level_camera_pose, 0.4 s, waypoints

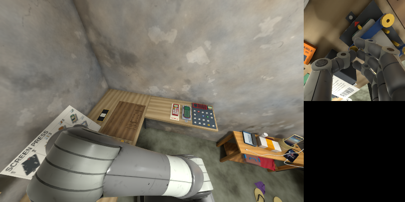R -348 752 211, 2 100 2, 88 -3 47, 0, tips 0 -8 172, 30 8 176, 0 14 179, -30 7 176. Base. Camera 831, 0 74 67, 100 0 0
R413688303502600502588497547000t500500500i500500500m500500500r500500500 B500500500

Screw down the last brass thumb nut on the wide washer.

R413684303502600502586497551014t500487503i500509502m500503500r500509502
